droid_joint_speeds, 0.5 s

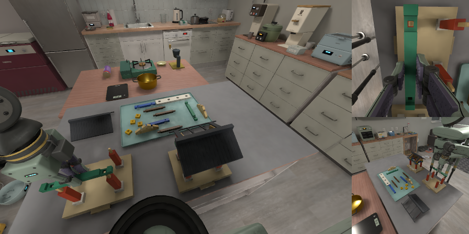R joints -114 105 57 132 55 102 -116, 438 193 983, 1 -1 -100, 100 -1 1, 17. Torso joints 600. Base. Camera 234 -24 1333, 68 -21 -70, -30 -95 0

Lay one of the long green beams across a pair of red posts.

[0.00, 0.00, 0.03, 0.01, 0.02, 0.00, 0.00, 0.92, 0.000, 0.000, 0.000, 0.000]
